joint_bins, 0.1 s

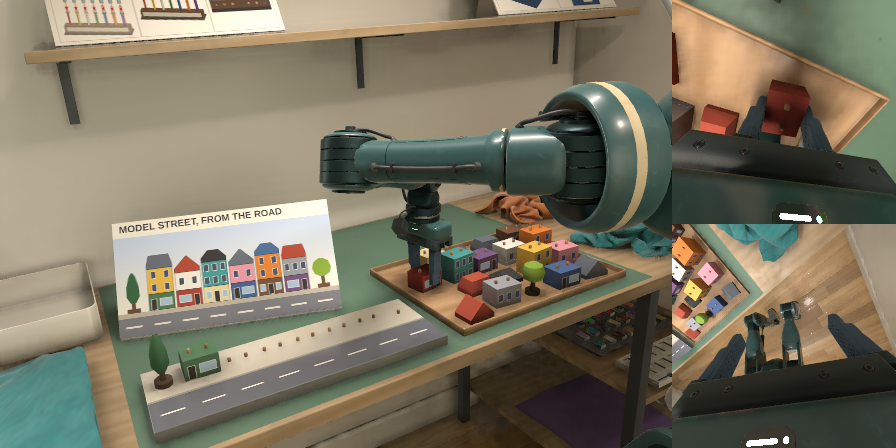R joints 136 66 -107 118 122 -98 60, 346 -262 1098, 1 12 -99, -12 -99 -12, 110. L joints 88 58 -106 101 85 -72 -20, 450 303 809, 0 0 -100, 89 46 0, 43. Torso joints 349. Base. Camera -556 619 1290, 94 -13 -32, -16 -98 -7

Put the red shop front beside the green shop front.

128 128 128 128 128 128 128 255 128 128 128 128 128 128 128 76 128 128 128 128
